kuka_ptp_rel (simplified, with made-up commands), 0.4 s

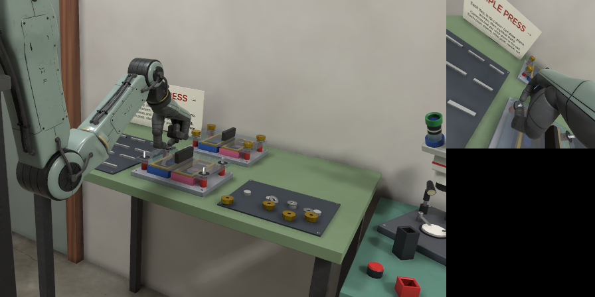R joints 8 3 122 -3 -87 4, 566 -60 44, 2 -1 -100, 97 -23 2, 7, tips 23 37 129, 24 72 131, 8 53 78, -14 51 69. Torso joints 601. Camera -491 -542 431, 91 27 -31, 31 -95 8

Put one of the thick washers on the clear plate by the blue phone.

PTP_REL {A1 0.01, A2 -0.15, A3 -0.17, A4 0.01, A5 0.32, A6 0.01}
GRIP(0.0)
SET_thumb({thumb_x 0.6, thumb_y -0.6, thumb_z 1.2})
